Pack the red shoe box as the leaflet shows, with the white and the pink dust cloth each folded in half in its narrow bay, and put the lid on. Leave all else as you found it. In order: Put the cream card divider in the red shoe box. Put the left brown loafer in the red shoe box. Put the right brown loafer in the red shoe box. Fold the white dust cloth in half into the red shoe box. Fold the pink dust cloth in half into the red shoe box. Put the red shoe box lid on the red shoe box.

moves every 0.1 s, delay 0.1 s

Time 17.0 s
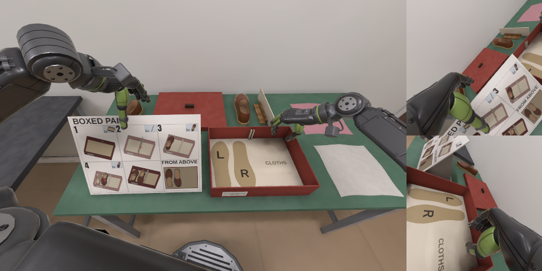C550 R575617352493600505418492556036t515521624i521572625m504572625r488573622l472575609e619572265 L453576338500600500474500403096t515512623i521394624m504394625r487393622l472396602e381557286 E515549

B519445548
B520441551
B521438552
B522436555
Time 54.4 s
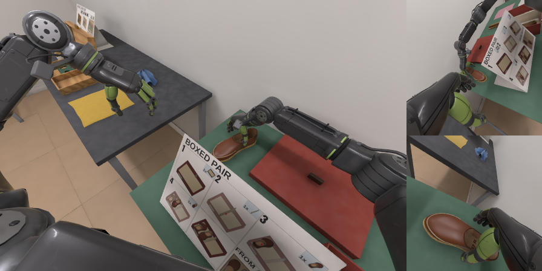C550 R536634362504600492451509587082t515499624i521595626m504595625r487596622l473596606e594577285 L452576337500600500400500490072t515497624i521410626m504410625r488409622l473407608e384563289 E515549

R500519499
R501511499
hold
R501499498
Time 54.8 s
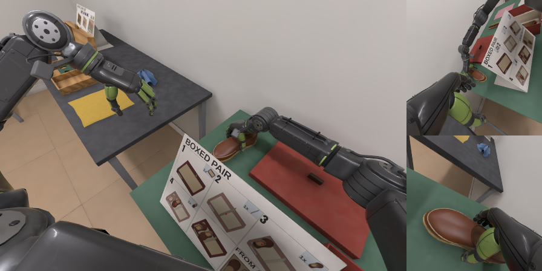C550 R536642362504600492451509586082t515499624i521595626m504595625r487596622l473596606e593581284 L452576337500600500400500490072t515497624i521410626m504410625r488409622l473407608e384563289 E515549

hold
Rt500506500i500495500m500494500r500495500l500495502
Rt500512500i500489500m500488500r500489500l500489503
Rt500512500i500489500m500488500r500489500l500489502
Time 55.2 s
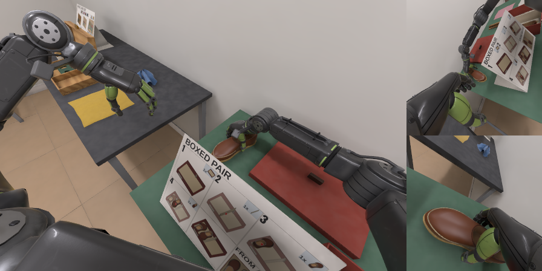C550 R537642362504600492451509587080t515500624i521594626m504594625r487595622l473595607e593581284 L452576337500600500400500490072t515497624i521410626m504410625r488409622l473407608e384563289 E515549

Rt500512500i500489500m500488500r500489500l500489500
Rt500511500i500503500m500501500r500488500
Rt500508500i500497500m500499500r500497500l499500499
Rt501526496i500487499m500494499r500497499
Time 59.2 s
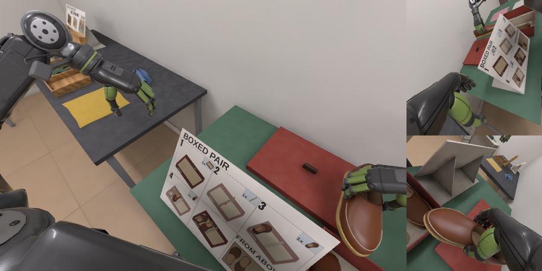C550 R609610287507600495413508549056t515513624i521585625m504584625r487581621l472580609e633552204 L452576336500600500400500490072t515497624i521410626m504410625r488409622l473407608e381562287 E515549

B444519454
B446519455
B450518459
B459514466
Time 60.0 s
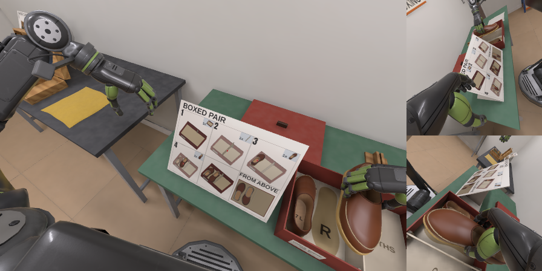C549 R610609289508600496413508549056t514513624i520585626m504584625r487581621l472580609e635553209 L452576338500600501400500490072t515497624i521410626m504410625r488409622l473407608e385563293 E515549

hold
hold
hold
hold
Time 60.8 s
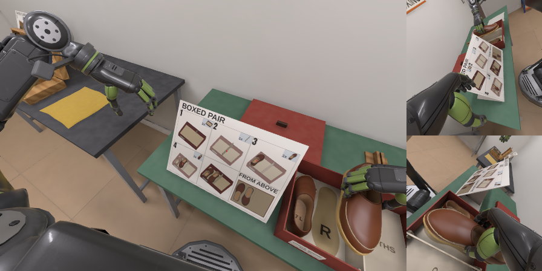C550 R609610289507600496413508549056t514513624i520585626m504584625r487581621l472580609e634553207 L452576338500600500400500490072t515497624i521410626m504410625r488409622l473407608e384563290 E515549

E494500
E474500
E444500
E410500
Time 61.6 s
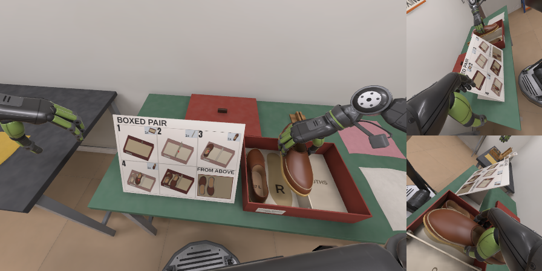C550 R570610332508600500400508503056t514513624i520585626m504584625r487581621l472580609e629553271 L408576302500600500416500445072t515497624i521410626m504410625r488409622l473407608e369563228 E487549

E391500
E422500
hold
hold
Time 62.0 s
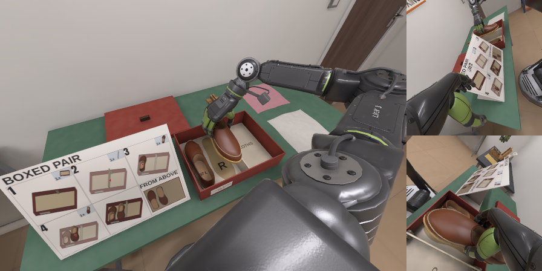C549 R512610352508600504411508454056t514513624i520585626m504584625r487581621l472580609e593553328 L384576247500600500453500411072t515497624i521410626m504410625r488409622l473407608e386563164 E458549

hold
hold
hold
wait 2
R500510499498499501500
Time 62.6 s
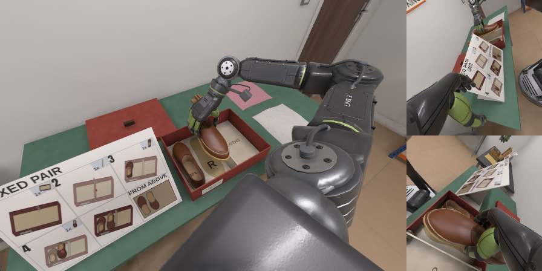C549 R503610352507600504415508448056t514513624i520585626m504584625r487581621l472580609e587553334 L383576239500600500459500409072t515497624i521410626m504410625r488409622l473407608e391563156 E455549

R500522498497499502500
R499531498497499502500
R500534499498499501500
R500535499t504546485r501493500
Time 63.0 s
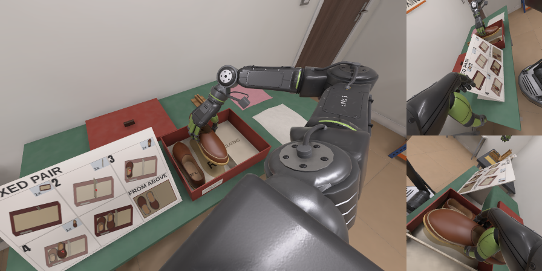C549 R503619352505600501415505447056t514513624i520585626m504584625r487581621l472580609e585555335 L383576240500600500459500409072t515497624i521410626m504410625r488409622l473407608e391563156 E455549

R500534499
R501531499
R501526499
R501518499
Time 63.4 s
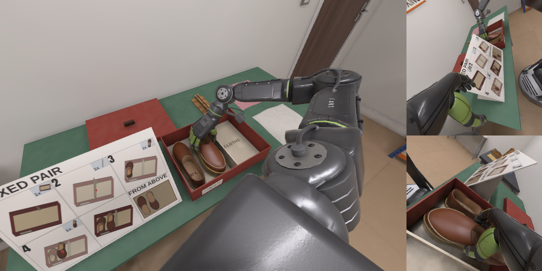C549 R503635352505600500416504447056t516513624i520585626m504583625r487581622l472580609e582559337 L383576239500600500459500409072t515497624i521410626m504410625r488409622l473407608e391563156 E455549

R500511499
R500504500
R500500499
hold
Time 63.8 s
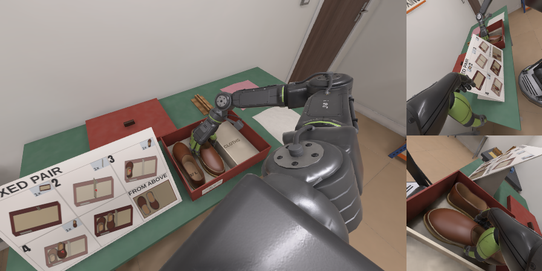C549 R503641352505600500416504447056t516513624i520585626m504583625r487581622l472580609e581561337 L383576239500600500459500409072t515497624i521410626m504410625r488409622l473407608e391563156 E455549

hold
R501498499
R501499499t501536491i500479497m501487497r500495500 Lt500498500r500501500l500501500
Rt500513499i500493500m500496500r500498500 Lt500499500i500501500m500501500
Rt500499500i500501500m500501500r500501500l500501500
Rt500497500i500503500m500503500r500503500l500504500 Ll500501501
Rt500496499i500505500m500505500r500505500l500505500 Ll500500501
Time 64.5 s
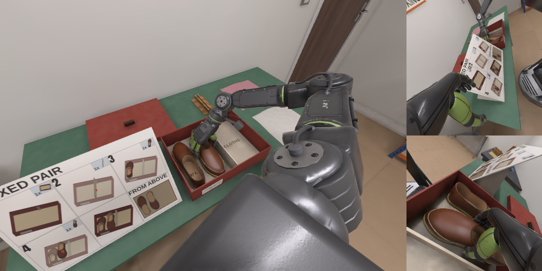C549 R503641352505600500416504447060t516511625i520587626m504585626r487582622l472580609e581561338 L383576239500600500459500409070t515496624i521411626m504410625r488410622l473408608e391563156 E455549

Rt500488499i500510500m500509500r500510500l500511499
Rt500492500i500508500m500506500r500506500l500508499
Rt499497500i500501499m500500499l500505500
Ri501494499
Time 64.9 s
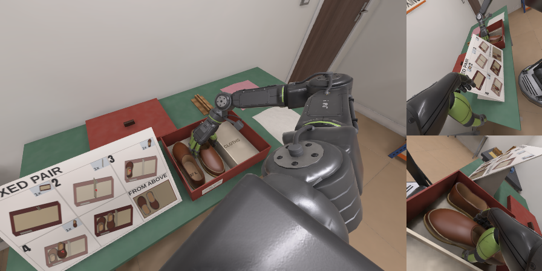C549 R503641352505600500416504447076t516503624i520596626m504591626r487590622l472591608e581561337 L383576239500600500459500409070t515496624i521411626m504411625r488410622l473410609e391563156 E455549

Rt499502500i501493500m500498500
R500497499t500501500 L502499500
R500486499 L510497508500501500500
R501473500 L519495516500502500500
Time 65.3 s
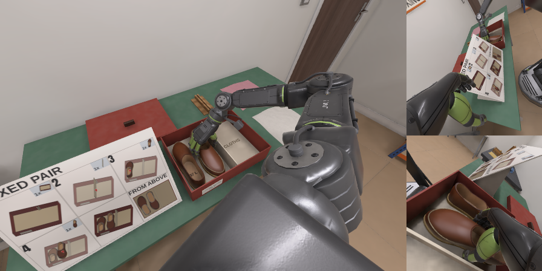C549 R503640352505600500416504447070t515504624i521589625m504589625r487590622l472591609e581561338 L384576240500600500459500409070t515496624i521411626m504411625r488410622l473411609e391563156 E455549

R501459500 L527494523500503500500
R500451499500498500500 L532493528500503500500
R499451497500493501500 L534492530501503500500
R497456496499487502500 L534492530501503500500
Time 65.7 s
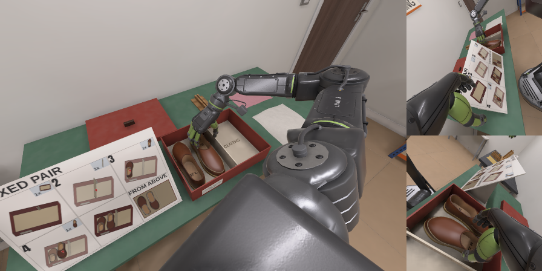C549 R503622352505600501417504444069t515504624i521589626m504589625r487590622l472591609e584556336 L396574251500600500455500410070t515496624i521411626m504411625r488410622l473411609e387566167 E455549

R495465495499483502500 L533492529501503500500
R494474494499482501500 L532493528500503500500
R494479494499482501500 L528494523500502500500
R495482495499483502500 L521495516501502500500
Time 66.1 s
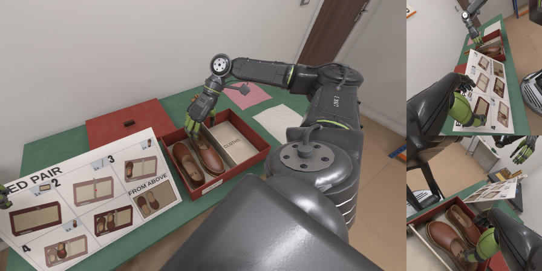C549 R500608350502600500433501425069t515504624i521589626m504589625r487590622l472591609e581556337 L410571265500600500451500413070t515496624i521411626m504411625r488410622l473411609e383567184 E455549

R496484495500485502500e488499508 L511497508
R497488495500488501500e490500506 L504498501
R498492496e493501504
hold
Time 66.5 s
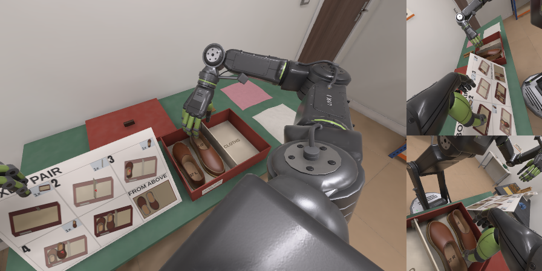C550 R499602348500600500450499413069t515504624i521589626m504589625r487590622l472591609e576557340 L414570268500600501450501413070t515496624i521411626m504411625r488410622l473411609e382567191 E455549

R500499499500500500500
hold
hold
hold
L499499498
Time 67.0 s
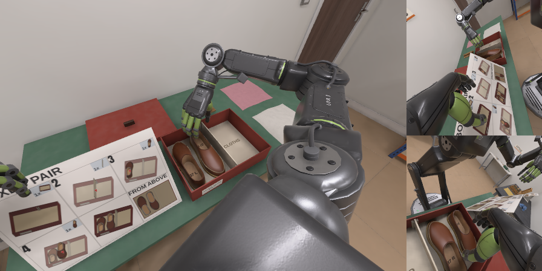C550 R499602348500600499450499413069t515504624i521589626m504589625r487590622l472591609e576557341 L414570268500600501450501413070t515496624i521411626m504411625r488410622l473411609e382567191 E455549

R499499498
hold
R500499498
hold
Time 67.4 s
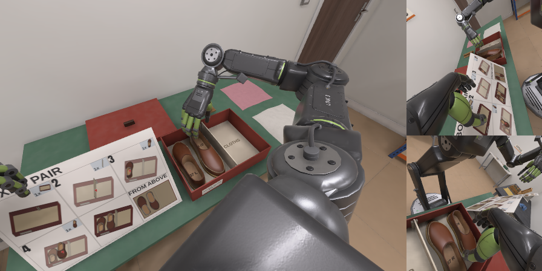C549 R498603348500600499450499413069t515504624i521589626m504589625r487590622l472591609e576557341 L414570268500600501450501413070t515496624i521411626m504411625r488410622l473411609e382567191 E455549

hold
B500499499
B500494497
B500487493
B500481489
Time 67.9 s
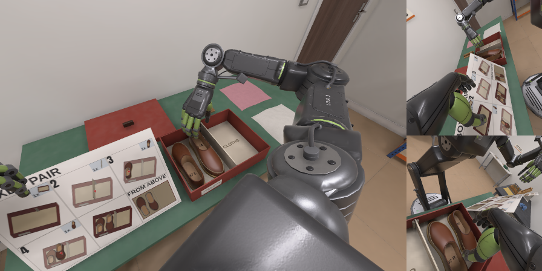C549 R499602348500600500450500413069t515504624i521589626m504589625r487590622l472591609e576557341 L414570268500600501450501413070t515496624i521411626m504411625r488410622l473411609e383567191 E455549

B500475485
B500468482
B499462479
B499458476
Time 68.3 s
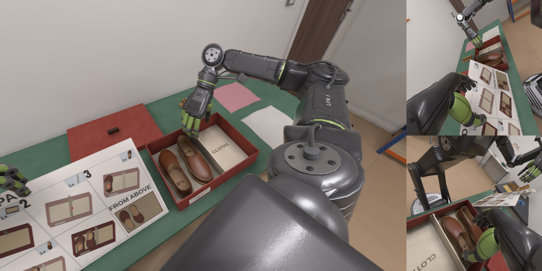C549 R499602348500600500450500413069t515504624i521589626m504589625r487590622l472591609e574557340 L414570268500600501450501413070t515496624i521411626m504411625r488410622l473411609e382567189 E455549

B499453474
B499449471
L501499500 B499446469
B499443467
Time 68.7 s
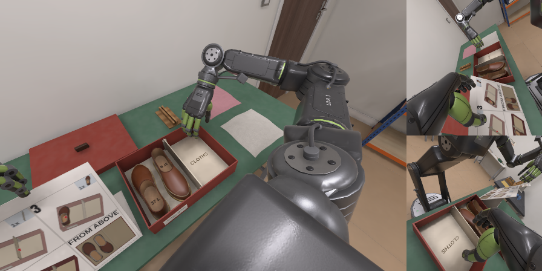C549 R499602348500600500450500413069t515504624i521589626m504589625r487590622l472591609e573557340 L414570268500600501450501413070t515496624i521411626m504411625r488410622l473411609e381567188 E455549

B499440466
B499438465
B498437464
B498436464
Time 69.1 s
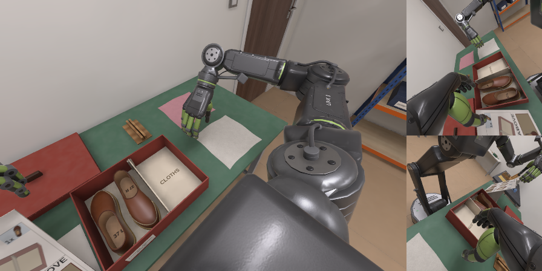C549 R499602348500600499450499413069t515504624i521589626m504589625r487590622l472591609e572557339 L414570268500600501450501413070t515496624i521411626m504411625r488410622l473411609e381567187 E455549

B498437464
B499439465
B499441466
B499442467
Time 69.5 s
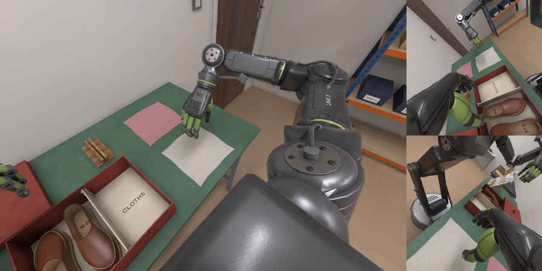C550 R498603347500600499450499413069t515504624i521589626m504589625r487590622l472591609e572557339 L414570268500600501450501413070t515496624i521411626m504411625r488410622l473411609e380567186 E455549

B499445469
B499449471
B499454474
B499459477
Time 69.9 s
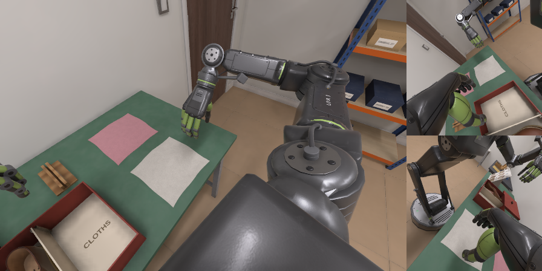C550 R498603347500600499450499413069t515504624i521589626m504589625r487590622l472591609e572557339 L414570268500600501450501413070t515496624i521411626m504411625r488410622l473411609e381567187 E455549

B499464479
B500469482
B500475486
B500481489
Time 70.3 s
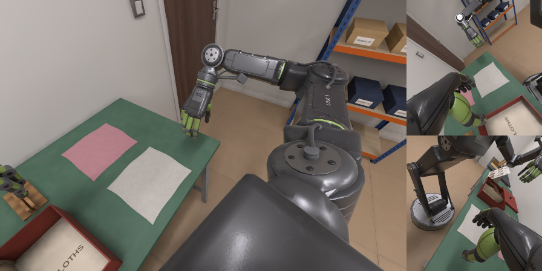C550 R498602347500600499450499413069t515504624i521589626m504589625r487590622l472591609e573557340 L413570268500600501450501413070t515496624i521411626m504411625r488410622l473411609e381567188 E455549

B500487493
B500494497
hold
hold
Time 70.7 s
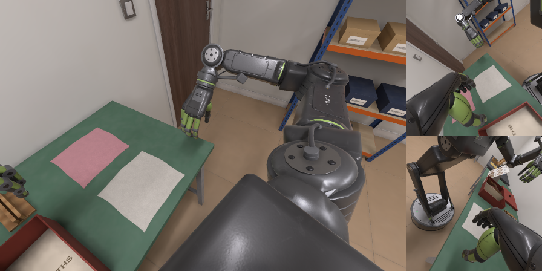C550 R498603347500600499450499413069t515504624i521589626m504589625r487590622l472591609e575557340 L413570267500600501450501413070t515496624i521411626m504411625r488410622l473411609e382567190 E455549

hold
hold
hold
hold
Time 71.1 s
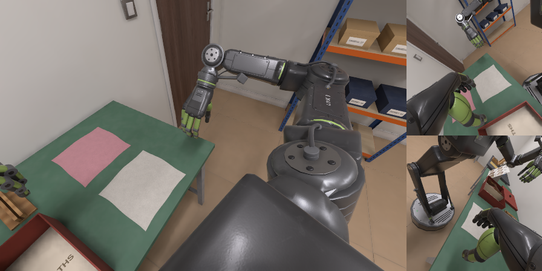C549 R498602348500600499450499413069t515504624i521589626m504589625r487590622l472591609e576557341 L414570268500600501450501413070t515496624i521411626m504411625r488410622l473411609e383567191 E455549

hold
hold
hold
E510500
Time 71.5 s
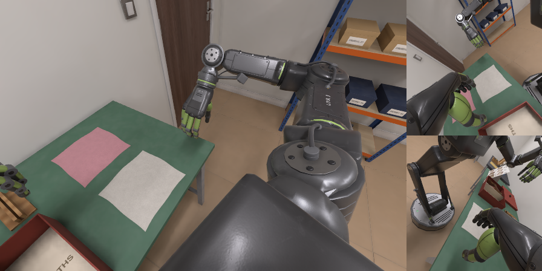C549 R498603348500600499450499413069t515504624i521589626m504589625r487590622l472591609e576557341 L414570268500600501450501413070t515496624i521411626m504411625r488410622l473411609e382567191 E455549

E535500
E568500
E601500
E625500
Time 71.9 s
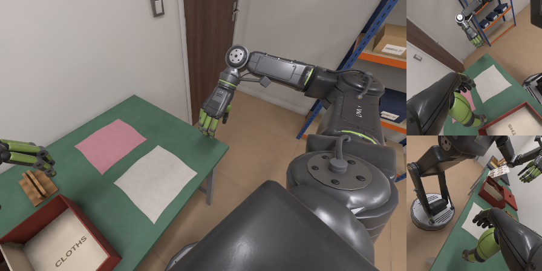C550 R519603346500600499436499423069t515504624i521589626m504589625r487590622l472591609e594557326 L422570283500600501436501423070t515496624i521411626m504411625r488410622l473411609e377567213 E465549

E638500
E638500
E624500
E597500
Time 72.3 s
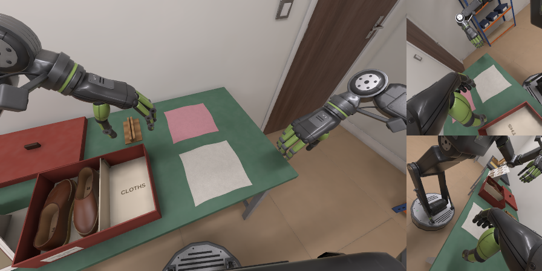C549 R581603317499600500404499472069t515504624i521589626m504589625r487590622l472591609e632557259 L464570318501600501404501471070t515496624i521411626m504411625r488410622l473411609e389567284 E498549

E561500
hold
hold
hold
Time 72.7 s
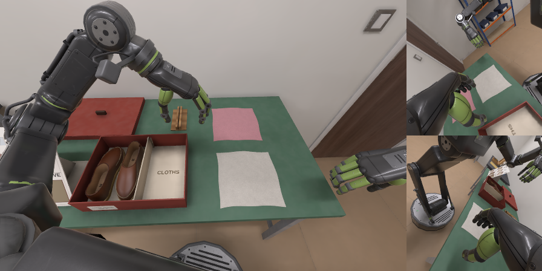C549 R601603293499600500400499498069t515504624i521589626m504589625r487590622l472591609e635557223 L490570325501600500400501498070t515496624i521411626m504411625r488410622l473411609e407567312 E514549

hold
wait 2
R485503502i500501500 L512511504
R470508505 L527522509
R461511507m500501500 L535529512
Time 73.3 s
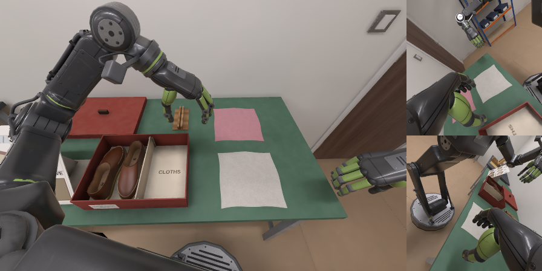C549 R600603293499600500400499499069t515504624i521589626m504589625r487590622l472591609e635558223 L492572326501600500400501499070t515496624i521411626m504411625r488410622l473411609e410568314 E514549

R456513508 L538532514
R453513508 L539534513500501499500
R453512508500501500500 L539534513
R453512508 L539533513
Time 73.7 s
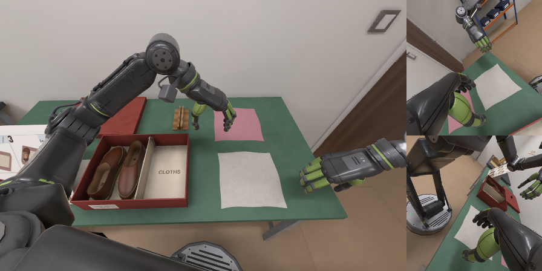C550 R581609296500600500400500499070t515505624i521589626m504590625r487590622l472591609e634562231 L509586332501600499400501500070t515496624i521411626m504411625r488410622l473411609e422575318 E514549

R453513508e492511529 L539533513
R454513508 L539534514
R455512508 L540534514
R460511507 L540534514
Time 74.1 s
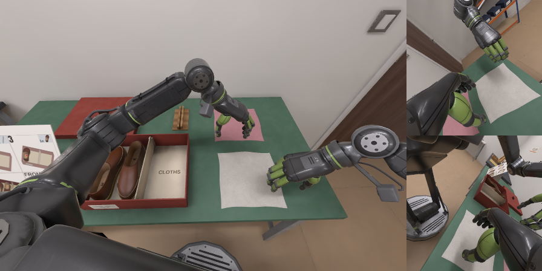C550 R561615300500600499400500500070t515505624i521589626m504590625r487590622l472591609e630568244 L526601339501600499400501500070t515496624i521411626m504411625r488410622l473411609e436581319 E514549

R468508505 L539532514501501499500
R482504502 L535529512
L529524509
L516513505
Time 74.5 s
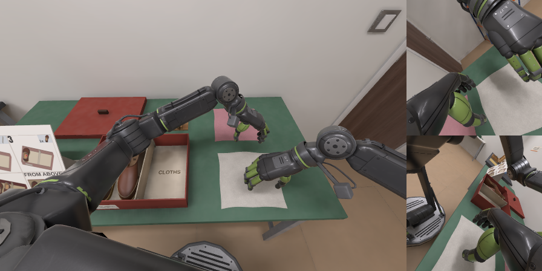C550 R547619302500600499400500500070t515505624i521590626m504590625r487590622l472591609e625573253 L543616345501600499400501501070t515496624i521411626m504411625r488410622l473411609e452585318 E514549

hold
L499499500
hold
R498501500 L498501500
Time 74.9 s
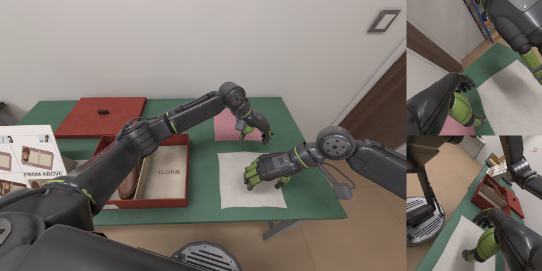C550 R547619302500600500400500500070t515505624i521590626m504590625r487590622l472591609e625573253 L548619346501600500400501501070t515496624i521411626m504411625r488410622l473411609e456586318 E514549

R499511500 L498511500
R499524499 L497524500
R499535500 L496535499
R499542500e496515498 L496541499
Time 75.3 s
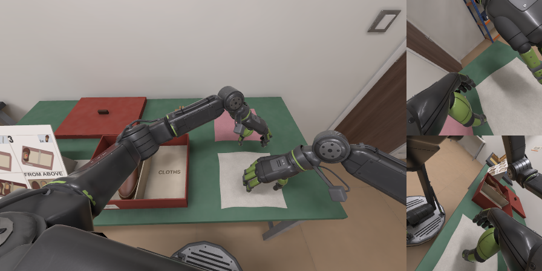C550 R547625303500600499400500500070t515505624i521590626m504590625r487590622l472591609e624575253 L547625347501600500400501501070t515496624i521411626m504411625r488410622l473411609e456588317 E514549

R499544500e495515499 L496544499
R499542500e493516500 L496543499
R499535500 L497535499
R499527500 L498526499
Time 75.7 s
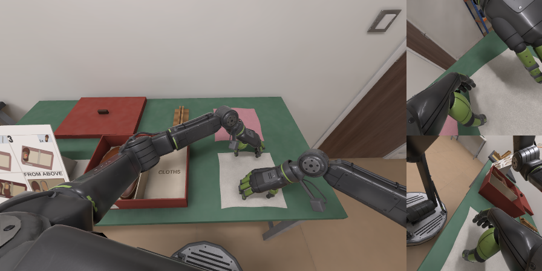C550 R547644303500600499400500500070t515505624i521590626m504590625r487590622l472591609e622582252 L546644346501600500400501501070t515496624i521411626m504411625r488410622l473411609e456596312 E514549

R499518499 L499517499
R499510499 L499510499
R501510499 Lm500499501
L497510500t500498501
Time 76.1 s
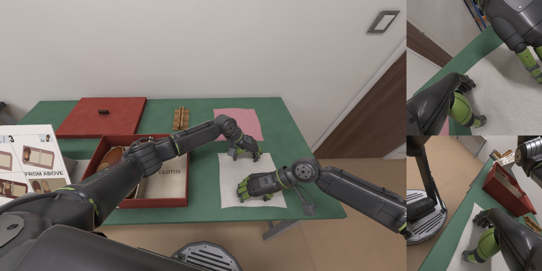C549 R547651304499600501400499500071t515503624i521589626m504588625r487590622l472591609e621585253 L546651347501600500400501501071t515498624i521411626m504411625r488410622l473411609e458598311 E514549

Rt500502501 Lt501497501
Rt500503501i499501500m500502501 Li500499500
hold
R501508499m500503501 L497508500t500496501m500498501
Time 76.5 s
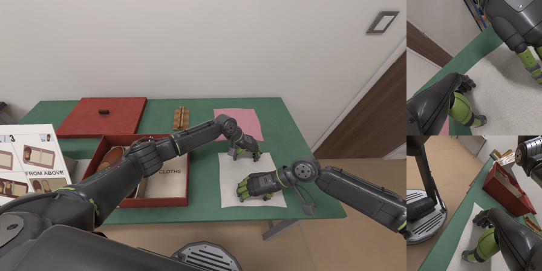C549 R547651305500600501400500500071t515503624i521589625m504588625r487590622l472591609e621585254 L547651348501600501400501501071t515497624i521411626m504412625r488410622l473411609e459598312 E514549

R501507499t499503500 L497507500
Rt499504500
Rm500503501 Lt500497500m500500501r500504500l499501500
R501506499m500504502 L497507499t500490500i500505500m500503500r500506500l499504500
